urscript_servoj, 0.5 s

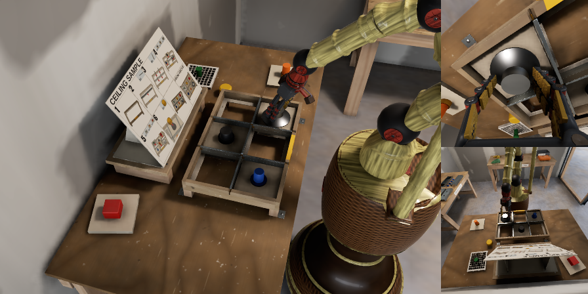R joints 16 -31 55 113 -9 25 20, 421 -132 927, 27 -15 -95, 48 88 0, 72. Torso joints 158. Base. Camera 281 985 1978, 21 -63 -75, -96 -29 -2
servoj([0.2830, -0.5369, 0.9665, 1.9673, -0.1544, 0.4427, 0.3467])
rq_move(117)
set_torso([0.158])
set_base([0.000, 0.000, 0.0000])

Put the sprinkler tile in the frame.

servoj([0.3250, -0.5562, 0.8878, 1.9604, -0.1045, 0.5437, 0.2563])
rq_move(146)
set_base([0.000, 0.000, 0.0003])
